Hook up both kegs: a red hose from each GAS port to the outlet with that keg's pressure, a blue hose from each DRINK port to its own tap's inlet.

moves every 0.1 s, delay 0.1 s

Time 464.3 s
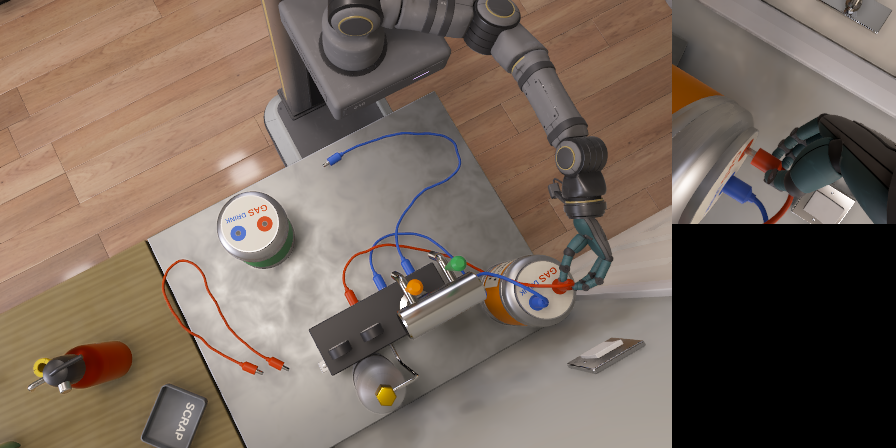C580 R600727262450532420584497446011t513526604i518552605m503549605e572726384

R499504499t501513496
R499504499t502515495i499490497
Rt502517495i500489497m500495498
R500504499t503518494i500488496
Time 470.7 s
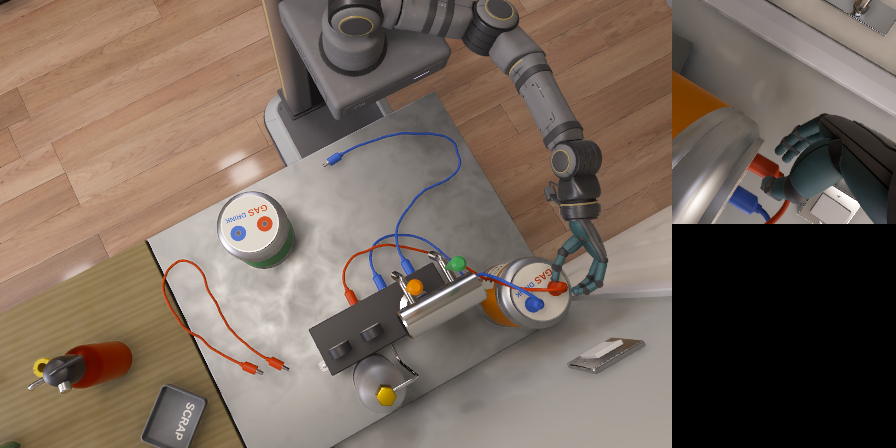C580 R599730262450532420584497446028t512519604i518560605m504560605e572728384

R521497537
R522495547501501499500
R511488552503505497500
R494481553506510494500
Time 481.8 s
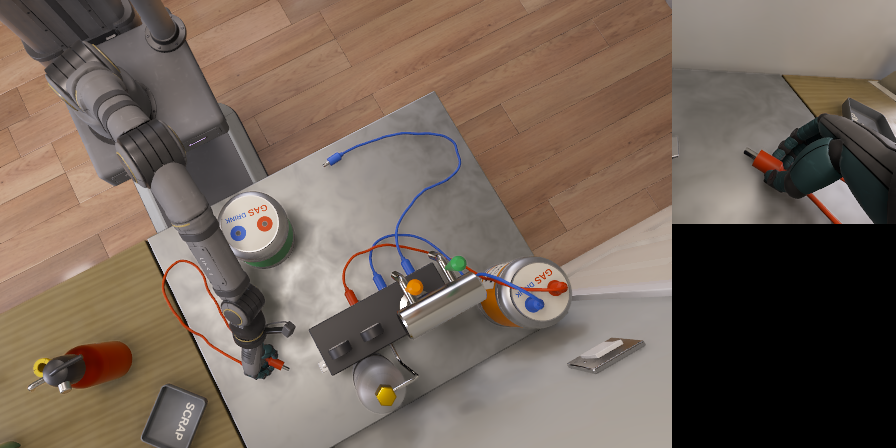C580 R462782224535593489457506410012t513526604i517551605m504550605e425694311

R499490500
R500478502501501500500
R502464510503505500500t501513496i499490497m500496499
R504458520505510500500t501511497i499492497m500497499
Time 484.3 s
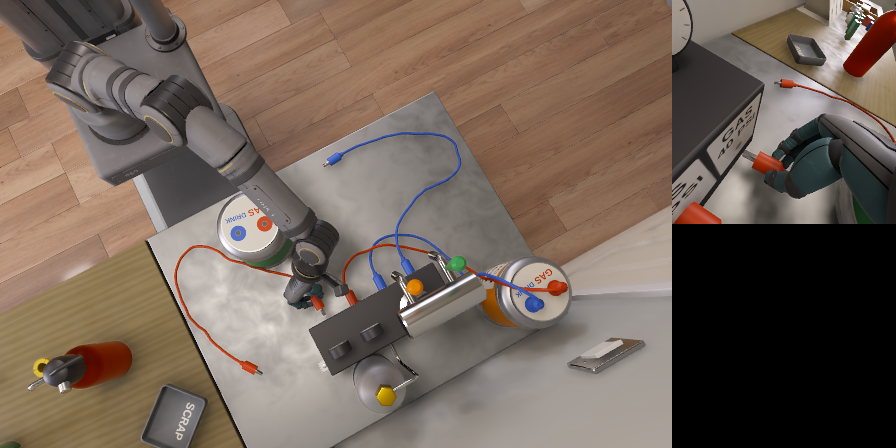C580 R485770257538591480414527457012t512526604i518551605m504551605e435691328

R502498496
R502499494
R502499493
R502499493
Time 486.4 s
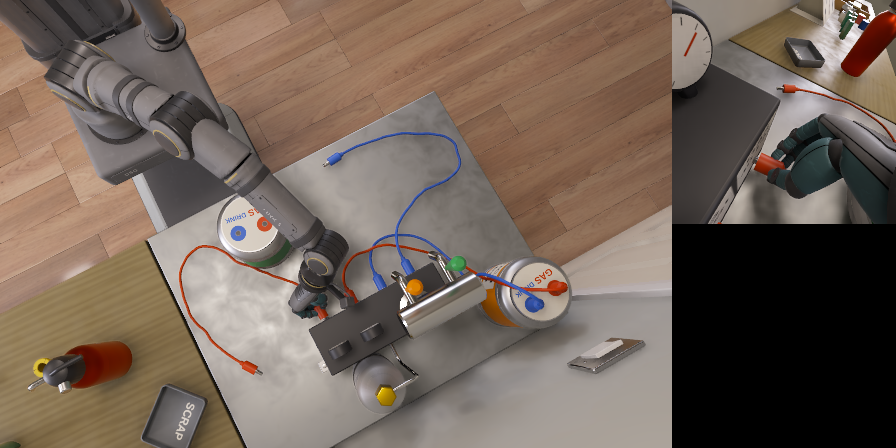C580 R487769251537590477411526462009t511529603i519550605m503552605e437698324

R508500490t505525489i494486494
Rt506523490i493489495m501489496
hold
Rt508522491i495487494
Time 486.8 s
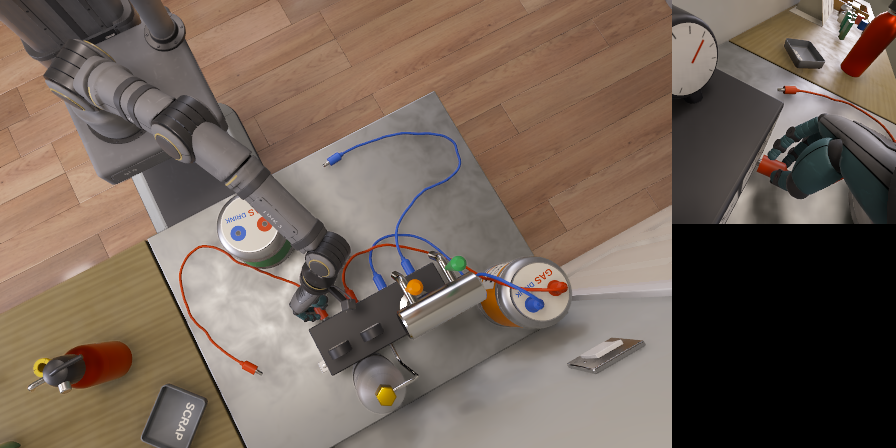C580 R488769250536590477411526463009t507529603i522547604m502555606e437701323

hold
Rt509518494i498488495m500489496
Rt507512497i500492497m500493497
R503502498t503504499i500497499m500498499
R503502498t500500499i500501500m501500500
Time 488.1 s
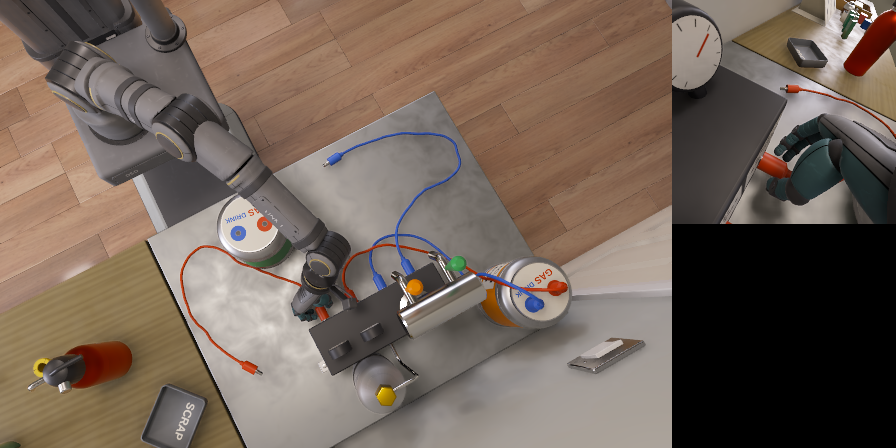C580 R489770251537590476412527461028t509520603i518560605m504562605e437699324

R499499500t502500500i500498500
hold
hold
R499501501
R498503501t501502500i500497500m500497500
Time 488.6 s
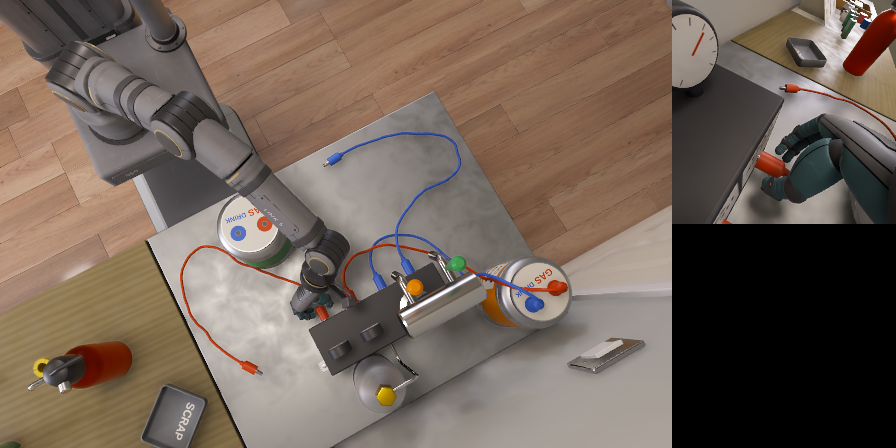C580 R488770251538590476412527461028t512519604i518560605m504560605e437698324

R498504502t501504500i500495500m500495500
Ri500495500m500495500
R499502501t500504500i500495500m500494500
Rt500503500i500495500m500494500
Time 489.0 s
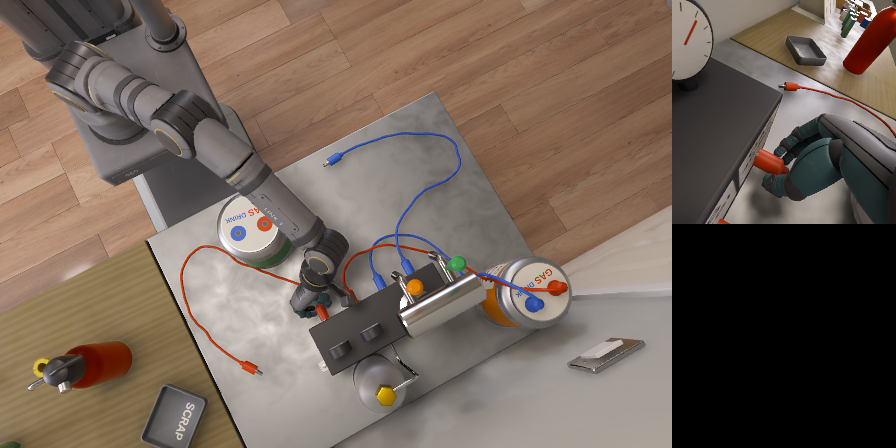C580 R488771252537590476412527461020t513522604i518555605m504555606e437698325

R499500500t500503501i500495500m500494500
Rt500503501i500500499m500494500
Rt500499500i500501499m500496499
Rt500506498i500494498m500498498
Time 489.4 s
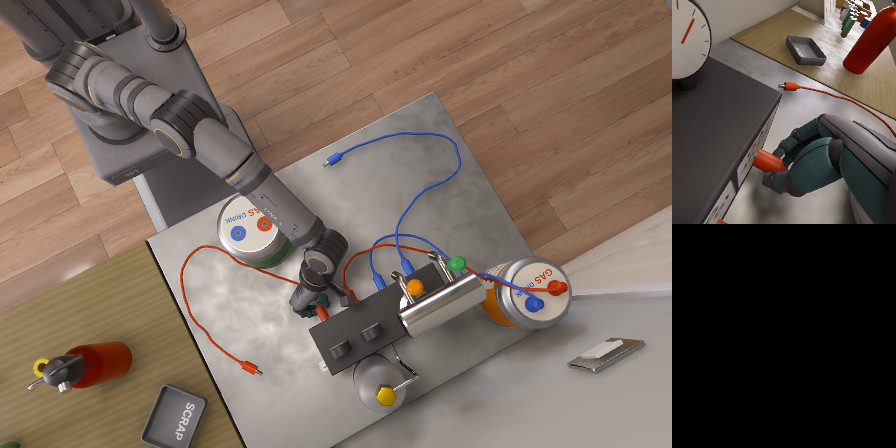C580 R488771252537590476412527461015t513524605i518554605m504550606e437697325

Rt501513495i499489497m500497497
Rt501513496m500496498
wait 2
R500499498t502519493i500485495m500494497
R501499497t503528487i499479491m500490495
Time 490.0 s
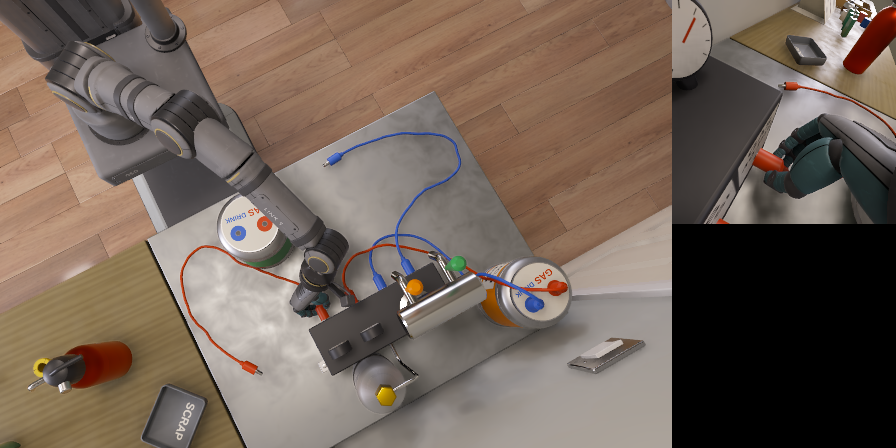C580 R488771252537590476412527461013t513525604i517553605m504549605e437698325

R502499495t504530486
R504499494t504532484i496477489m501489495
R506498492t505536480i491476489m501488494
R506498491t505537479i492475488m501487494
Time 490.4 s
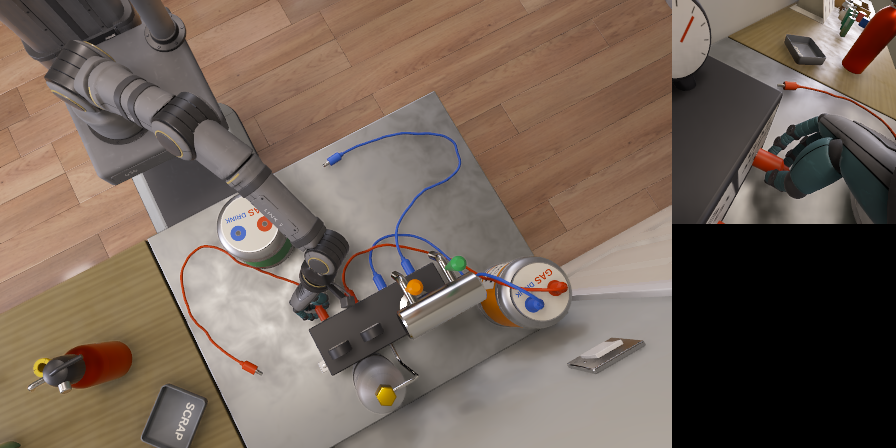C580 R488771252537590477411527462010t513526604i524550605m503548604e437699324

R506500491i496473487m501486493
R506500490i497471486
hold
hold
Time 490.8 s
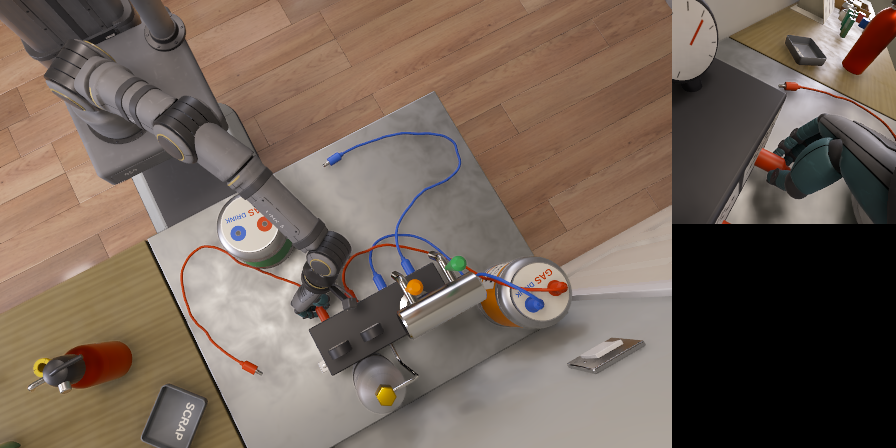C580 R488771251536590477411526463011t511528603i518553606m504550606e437701323

R506499490499499499500
hold
hold
hold
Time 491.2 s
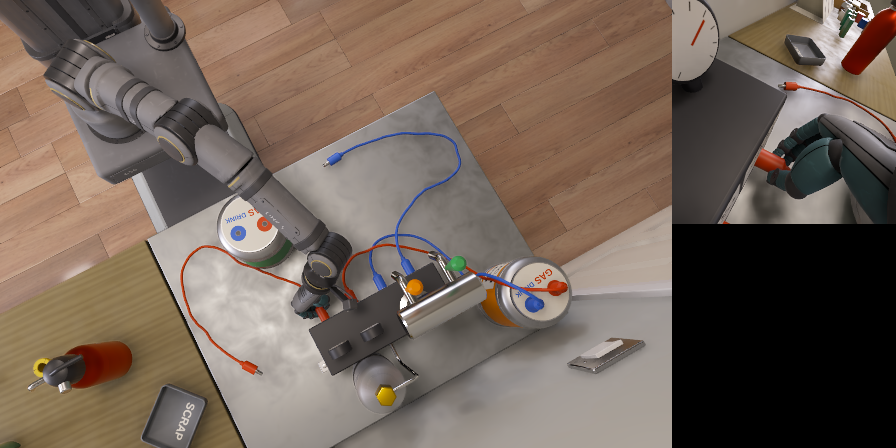C580 R488771251536591478411526463011t511528603i518552606m504550606e437703322

hold
R507499491
hold
R508498491
R509498490
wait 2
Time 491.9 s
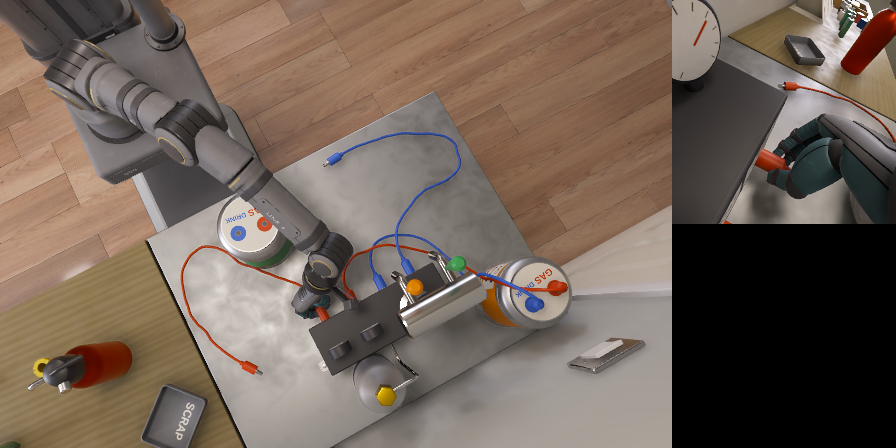C580 R488771251535591478411526464011t511528603i518553606m504550606e437703322

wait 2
R509498491
R509497491
R510497491
R510496491
hold
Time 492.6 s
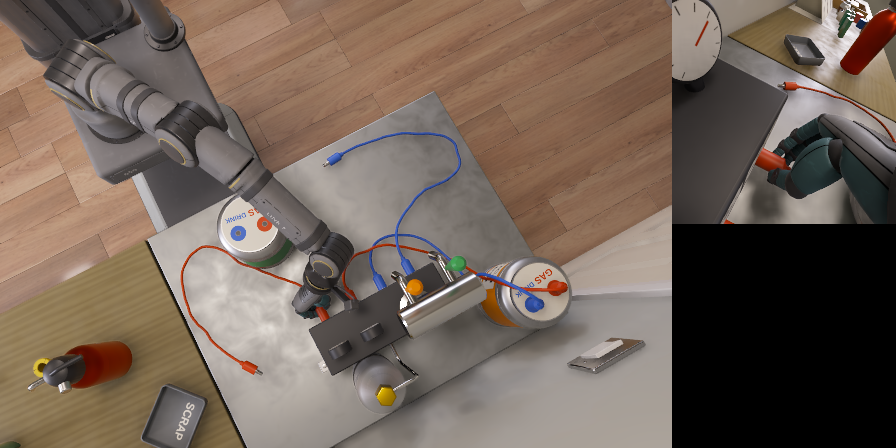C580 R489771251535591478410526464011t511529603i518553606m504551606e437704322

hold
R510497491
R511497490
hold
R511497490
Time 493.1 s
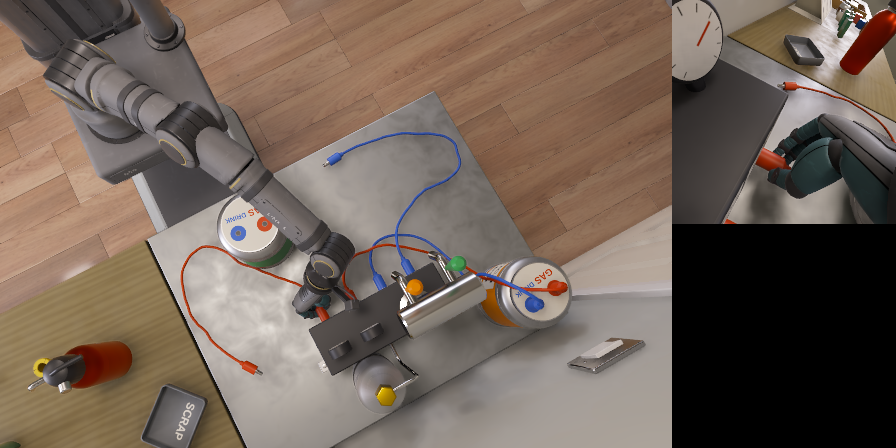C580 R489771251535591478410526464011t511529603i518554606m504552606e438704322

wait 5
R511496490
hold
hold
hold
hold
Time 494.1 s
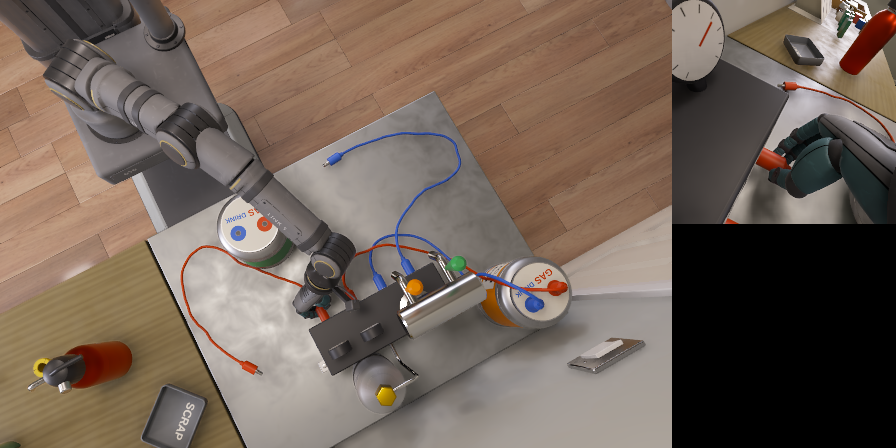C580 R489771251535591478410525464011t510530603i518554607m504552606e438705322

R510497490
hold
hold
hold
hold
R511496490
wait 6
R511496490
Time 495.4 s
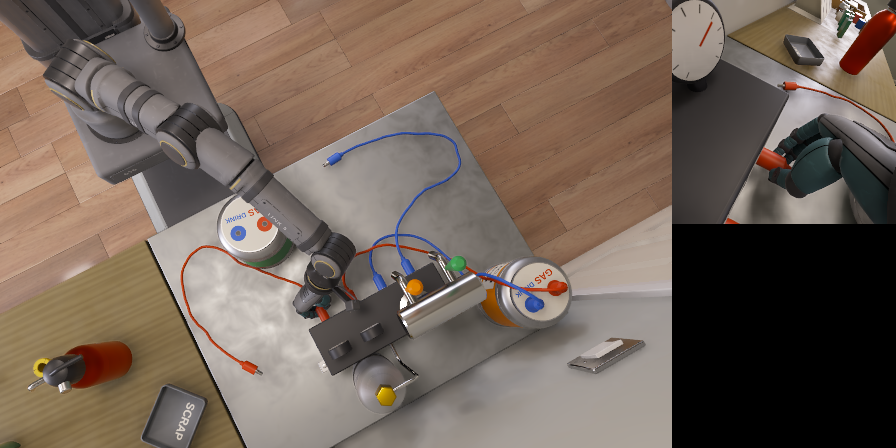C580 R489771251535591478410525464011t510530603i518555607m504552606e438705322

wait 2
R508497492t507531483i498470486m500483492
R504498495t506526487i498474488m500485493
R500499498t506523490i499476490m501486494
R497500501t506520491i499478491m503488495
R496501502t505519493i500479493m503490496
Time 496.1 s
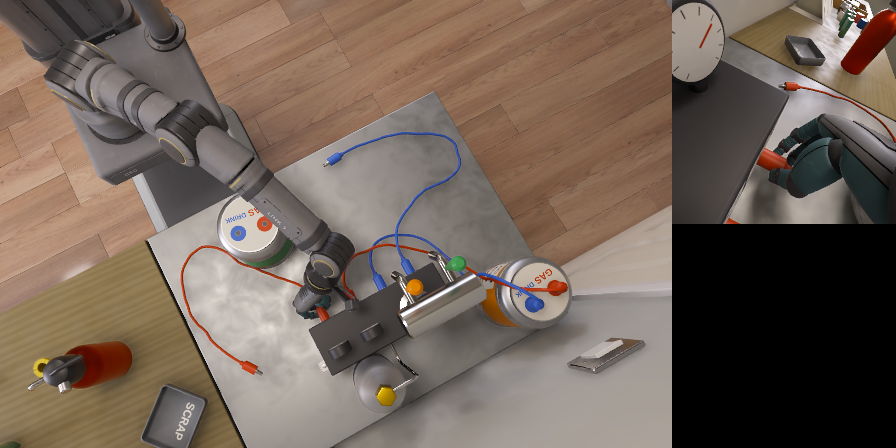C580 R489770251536591477411526464010t510530603i518555607m501551606e438702323

R496501503t504519493i502481494
R497500502t502518493i498483494m502493497
R498500501i497484494
Rt501518493i498485494
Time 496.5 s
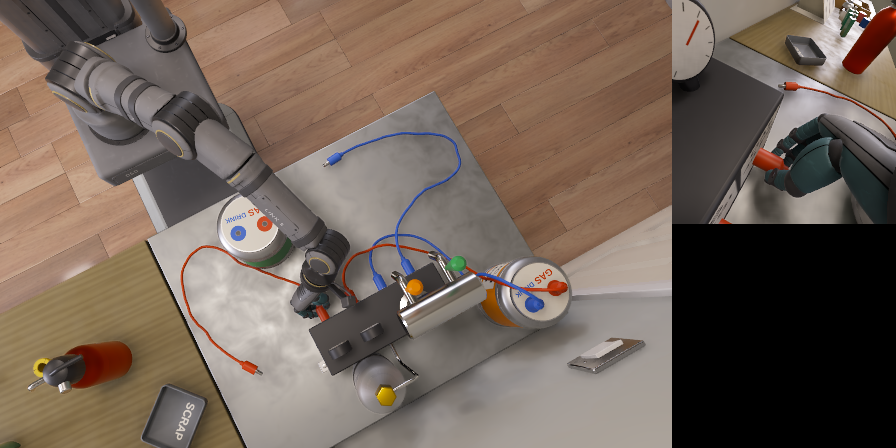C580 R488771252537590476411527462011t513527604i519553606m503549605e437698324

Rm500494498
Rt501518494i499486495m500495498
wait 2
R499499502
R499499503
R498499504
hold
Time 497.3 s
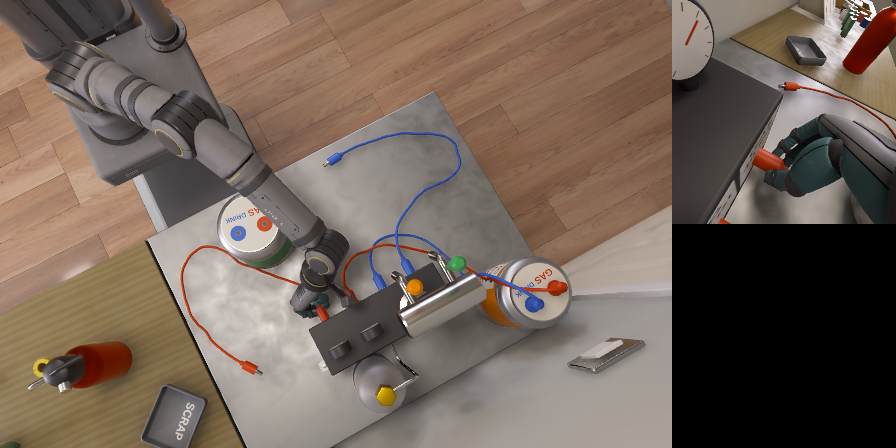C580 R488771252537590476412527462012t513526604i519553606m503549606e437698325

Rt500518493i498486495
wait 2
R499499502t499509497i499493498m500498499
R499499501t500500501i501500500m500499500
R500499500t500499500i500501500m500501500
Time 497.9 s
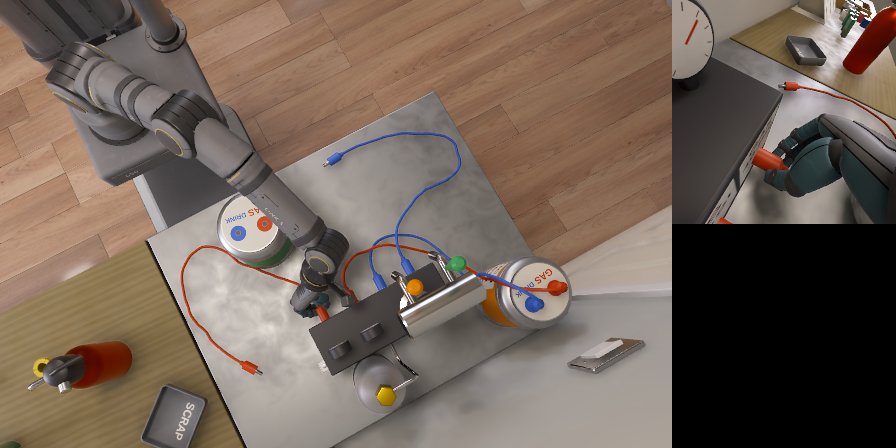C580 R488771252537590476412527462012t513526604i518553606m503549606e437697325

Rt500498500i500501500m500502500
Rt500498499i500501499m500502499
Rt500497500i500502500m500502500
Rt500493500i499506499m500509499
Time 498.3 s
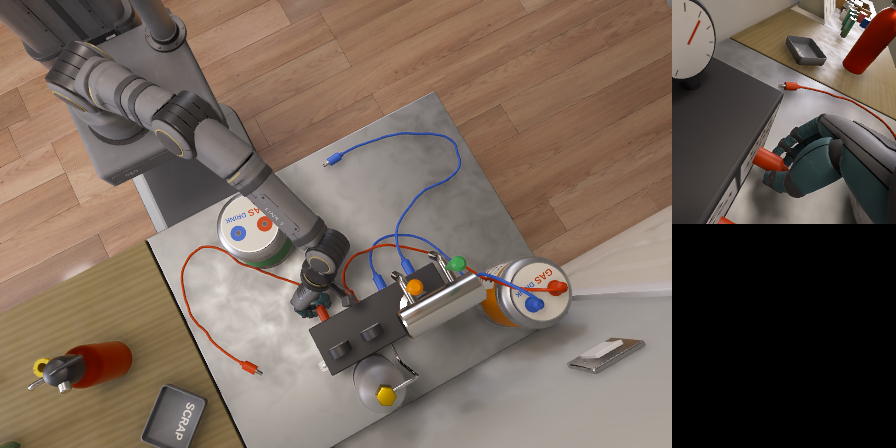C580 R488771252537590477412527462016t513525605i519556607m503551606e437698325

Rt500495500
Ri499503499
Ri499500500m500502500
R497493499t500499500i499500500m500502500
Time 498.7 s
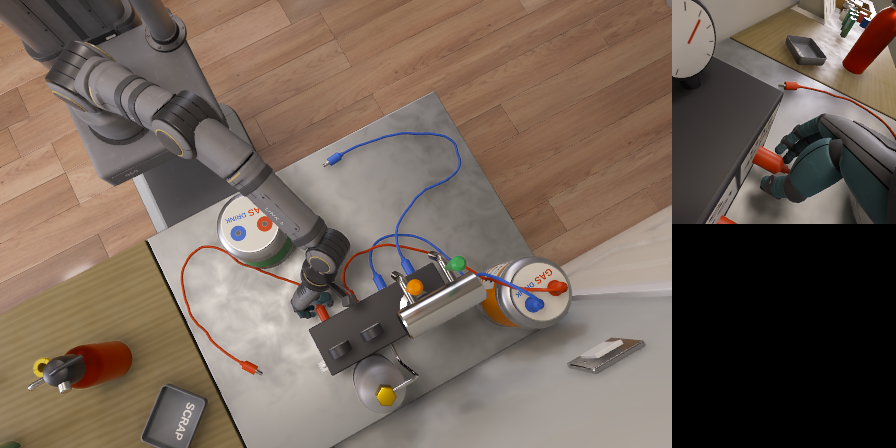C580 R488771252537590477412527462029t513519604i518561605m503560605e437698325

R494481500
R485470498499498501500
R474464495498494503500i501500500
R463470487497489505500
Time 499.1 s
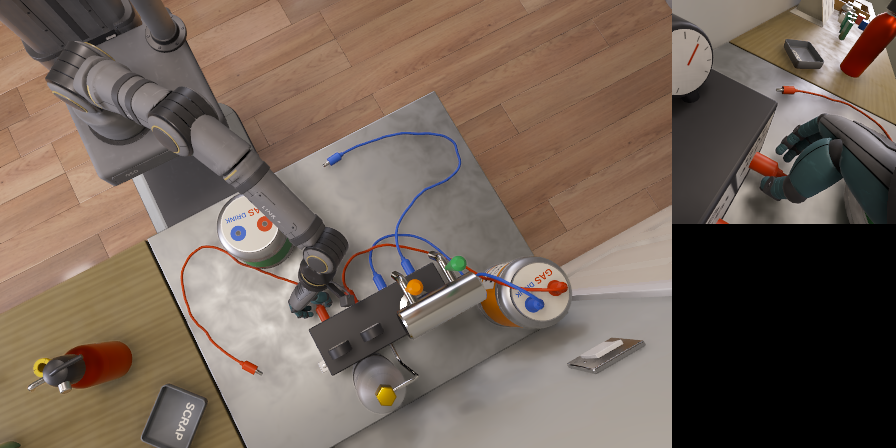C580 R487766252537590477412526461030t513518604i517561605m503561605e436694326

R457482478495484506500
R456495470493482507500
R458503464492480507500
R460507463491480507500e486491491
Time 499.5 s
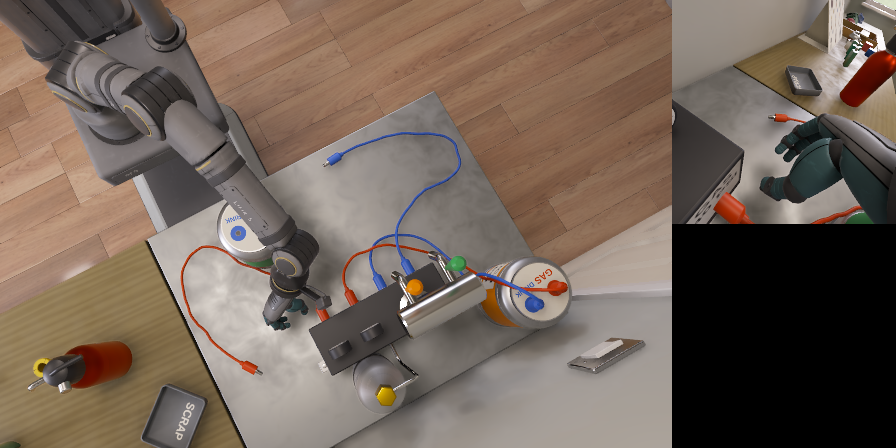C580 R474759246535591477417519447030t513518604i518561605m503561605e430683328

R461508462491480506500
R462510463490479506500
R463511464490479506500
R464516467490480506500
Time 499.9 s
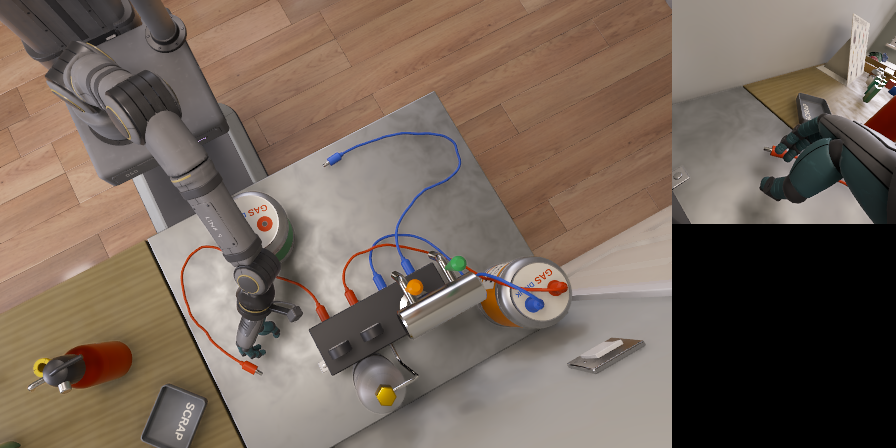C580 R461761234534591476431506428030t513518604i518561605m503561605e426680324

R465521470491480505500
R472527477493484504500
R481531486495489502500
R491528494
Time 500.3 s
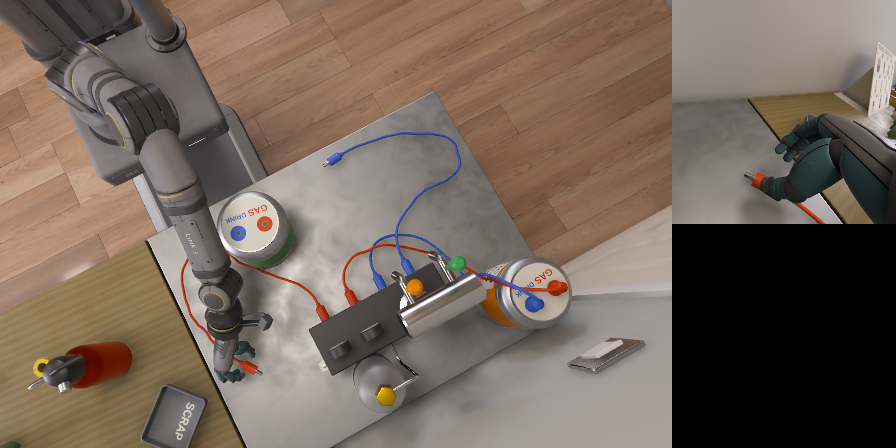C580 R449768224533591474450494414030t513518604i518561605m503561605e426683321

R497517498499498500500
hold
R500501500
hold
